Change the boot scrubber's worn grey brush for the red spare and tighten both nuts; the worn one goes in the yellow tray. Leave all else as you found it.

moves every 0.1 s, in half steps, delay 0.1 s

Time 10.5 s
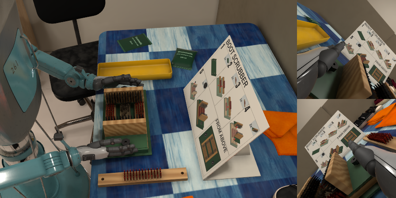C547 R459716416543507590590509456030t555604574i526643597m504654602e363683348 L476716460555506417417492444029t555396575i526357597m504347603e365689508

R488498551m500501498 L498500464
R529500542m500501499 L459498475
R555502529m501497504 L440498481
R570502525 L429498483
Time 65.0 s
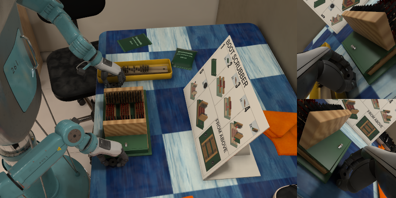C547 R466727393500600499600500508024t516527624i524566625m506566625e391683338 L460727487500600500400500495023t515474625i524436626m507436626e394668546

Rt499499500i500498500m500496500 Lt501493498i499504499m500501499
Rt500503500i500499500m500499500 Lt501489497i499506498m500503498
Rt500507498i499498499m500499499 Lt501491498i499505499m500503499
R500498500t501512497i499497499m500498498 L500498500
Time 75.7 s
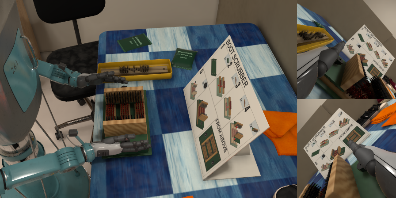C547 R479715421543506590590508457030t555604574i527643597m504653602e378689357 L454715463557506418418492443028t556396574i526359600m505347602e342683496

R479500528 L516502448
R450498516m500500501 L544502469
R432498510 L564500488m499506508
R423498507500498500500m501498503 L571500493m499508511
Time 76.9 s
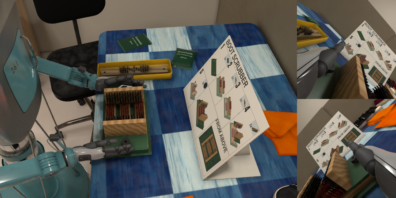C547 R467716417543506590590508457029t555604574i527643597m505651605e371687351 L468716462556507417418491444026t556396574i526359600m504351607e353688500

R578502540 L415496490
R527502540 L461498455
R480502530m500501499 L508500449
R447500518m500500501 L544502471
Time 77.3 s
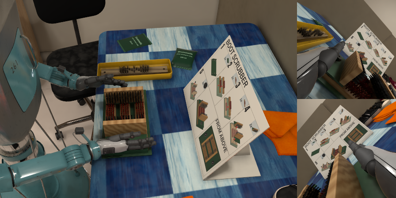C547 R479716423543506590590508457029t555604574i527643597m505653602e378689358 L455715458556507418418492443030t556396574i526359600m505343597e344684492

R432498512m500500501 L566500488m499506508
R425498507m500498502 L571500493m499508510
R421496507m500497504 L571500493m499508510
R421496503e434482500 L574500491m500507509
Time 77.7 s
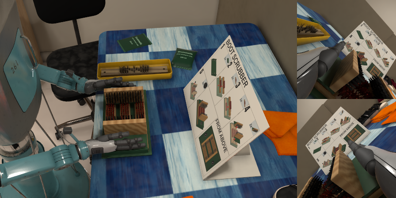C547 R466716423543507590590508457032t555604574i527643597m504658596e366686355 L467716457558507419419492442030t556396574i526359600m504343597e355688493

R441498485m501493509 L563500498m500507509
R471498458m502490513 L541500513m500505506
R517500456m502490513 L497500522
R568504484m501496505 L442500527m500499499
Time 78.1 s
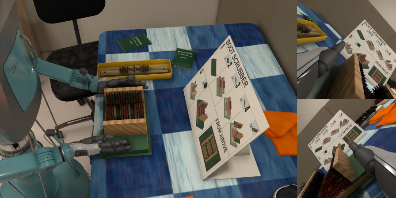C547 R458715417543507590590508457029t555604574i527643597m504653603e361684350 L477716459556506418418492443026t556396574i526359600m504350606e362690498

R599504518m500501499 L402500524m500497496e409476501
R607502535m499503496 L389498515m500497496
R578502540 L415496490
R529502542m500501498 L461498457
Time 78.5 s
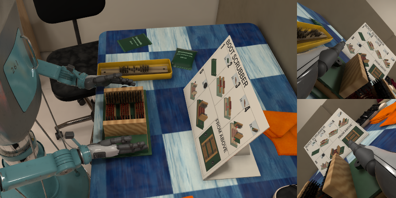C547 R478716421542506590590508457029t555604574i527643597m504653603e379689356 L457716463556507417418491444027t556396574i526359600m504348603e344684497

R480500530 L508500449m500499500
R447498518 L544502471m500499500
R432498510m500500501 L566500488m500506508
R425498505m500499502 L571502493m500509511
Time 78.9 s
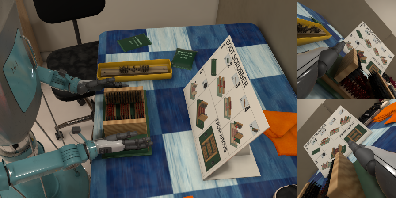C547 R474716423543507590590508457031t555604574i527643597m504655599e372688357 L460716456558507419419492442032t556396574i526359600m505339592e349686492

R423496505m500498503 L574500491m500509512
R423496503m501495506 L574500489m499508509
R441498485m501495506 L563500496m499506507
R473498456m502491512 L541500509m499506507
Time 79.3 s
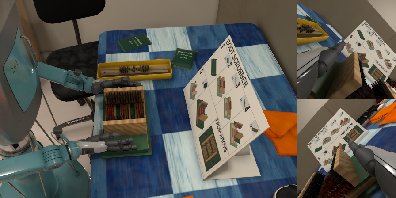C547 R459715422543507590590508456033t555604574i527643597m503660593e360685354 L474716458558507419419492442028t556396574i526359600m504347602e361690495

R519500456m501491512 L495500522m500504504
R568504484m500496504 L442500527m500499500
R599504518m500501499 L402500526m500496496e409474501
R605502535m500503497 L389498515e399466486
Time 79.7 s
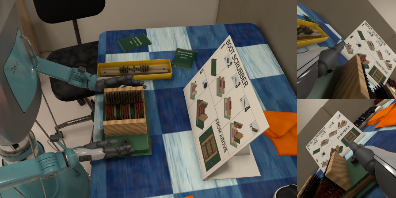C547 R467716417543506590590508457028t555604574i527643597m505650605e371687352 L468716462556506417418491444027t556396574i526359600m504349605e353687499

R576502539 L415496490m500497497
R529502542 L461498457m500497496
R480500530 L510500449m500497496
R447498518 L544502469
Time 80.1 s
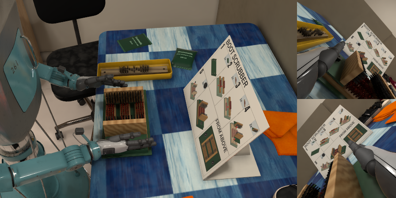C547 R479716423543506590590508457030t555604574i527643597m505654602e377689358 L455715457556506418418492443030t556396574i526359600m504343597e344684492

R432498510m500497503 L566500488m500504505
R425498507m500497503 L571502493m500507509
R421496507m500497503 L574500491m500509511
R423496505m500496504 L574500491m499509511
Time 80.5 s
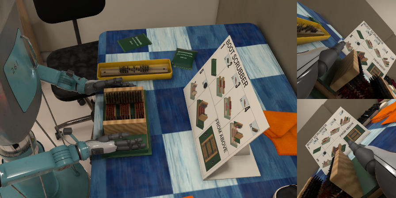C547 R467716423543507590590508457031t555604574i527643597m504657597e366687356 L467716457558507419419492442030t556396574i526359600m505342595e355689493

R441498485m501496504 L563500498m499509511
R471498456 L541500511
R518498454m501494507 L485498524
R565500478m500496505 L409494535m500499500
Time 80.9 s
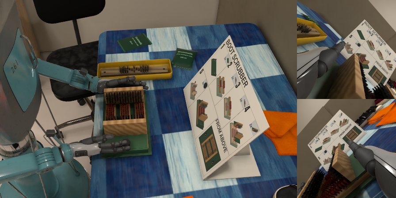C547 R458716417543507590590508457030t555604574i527643597m504654600e362684349 L476716459557506418418492443026t556396574i526359600m504351607e361690498

R572498501m500498503 L389494533m500496496e396468508
R538496505m500500501 L438496517m500496496e442480495
R510500501m500501499 L486498502m500497497e486496496
Rm500501499
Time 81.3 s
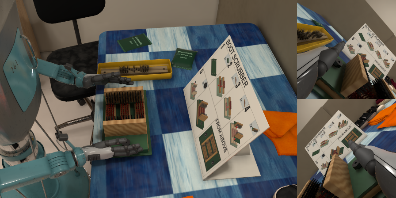C547 R469715416542506590590508457029t555604574i527643597m504652603e369686350 L460715464556506417418492444028t556396574i526359600m504347603e348686499

Rm500501499 Lm500498498
R498500500
hold
R498502500
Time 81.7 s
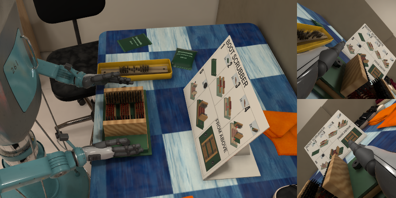C547 R469715416543506590590508457030t555604574i527643597m504653602e369686350 L460715464556506417418492444029t556396574i526359600m504345601e348686499

Lm500501500
hold
Lm500501501
hold
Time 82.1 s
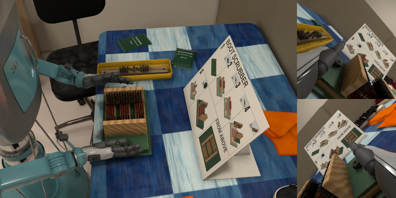C547 R469716416543506590590508457030t555604574i527643597m504653602e369686350 L460715464556506417418492444028t556396574i526359600m504346601e348686499

R506500503 L496500502
R546506522 L476504499
R580510542500502500500 L457508491502500500500
R557506547 L468508464
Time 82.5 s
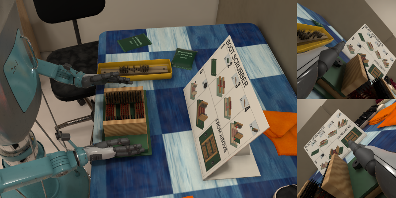C547 R475716419543506590590508457030t555604574i527643597m504653602e377689355 L457716464556506417418491444028t556396574i526359600m504346602e344684497

R505500539 L495502445
R461498520 L529500457
R440498513 L555502480
R428498509 L569502492m501504505
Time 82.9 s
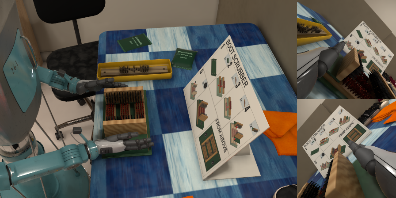C547 R475717424543507590589508456030t555604574i527643597m504654600e373689358 L458716456557507418419492442031t556396574i526359600m504340594e348686491

R425498505m500499502 L571500493m500505507
R423496503m501496506 L572500491m500506508
R430496496m501494508 L569500492m500506508
R455500470m501491512 L552498504m500507509
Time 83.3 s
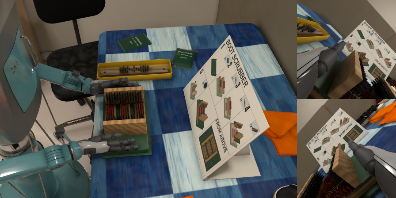C547 R461716423544507590589508456033t555604574i527643597m504660592e361685355 L472717457558508419419492442030t556396574i526359600m505343597e360690494

R482498449m500490513 L522498519m500507508
R502484454 L471496527
R505472474m500499500 L420498529m500500499e426480513
R493470491m500502497 L391498521m500496496e402470494
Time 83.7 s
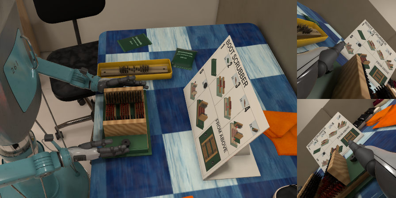C547 R458714414543507590589508456028t555604574i527643597m504651606e359682348 L472717461556507418418492443026t556396574i526359600m505351607e356688499

R481476494 L395496505e407466483
R483484494m500502498 L437498472e446478467
R490490497 L484500446e491496457
R496496500 L529502457e527512475
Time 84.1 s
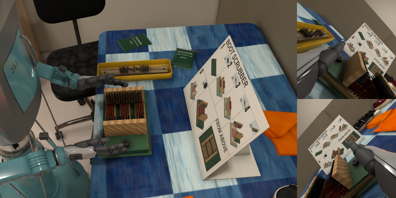C547 R455709413543507590589508456030t555604574i527643597m504653602e355680347 L454716459556507418418492443028t556396574i526359600m505346602e343684492

L557502479m499501501
L572500489m499504506
L578500491m499504506
L576500491m500507510
